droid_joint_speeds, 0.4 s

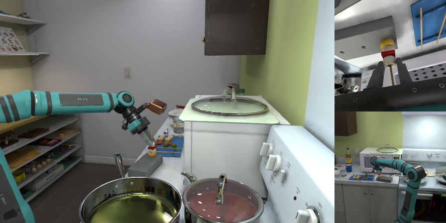R joints -41 -16 113 -35 66 69, 518 243 105, 58 -19 -79, 31 95 0, 28. Base. Camera 642 -783 491, -5 97 -23, 100 5 -2

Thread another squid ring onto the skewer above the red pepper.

[0.00, 0.00, 0.00, 0.00, 0.00, 0.01, 0.76, 0.000, 0.000, 0.000]
